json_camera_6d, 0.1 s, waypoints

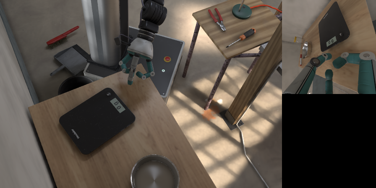R -36 -46 1099, -33 94 6, 17 -1 98, 9, tips 0 0 147, 16 9 109, -16 9 109. Camera 1000, 3 -50 -86
{"arm": {"position": [-0.036, -0.046, 1.099], "rotation": [-0.929, -0.332, 0.162, 0.174, -0.008, 0.985], "gripper": 0.009, "thumb": [0.000, 0.000, 0.147], "index": [0.016, 0.009, 0.109], "middle": [-0.016, 0.009, 0.109]}}

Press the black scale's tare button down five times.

{"arm": {"position": [-0.078, -0.036, 1.098], "rotation": [-0.930, -0.331, 0.161, 0.174, -0.010, 0.985], "gripper": 0.009, "thumb": [0.000, 0.000, 0.147], "index": [0.017, 0.009, 0.109], "middle": [-0.017, 0.010, 0.109]}}
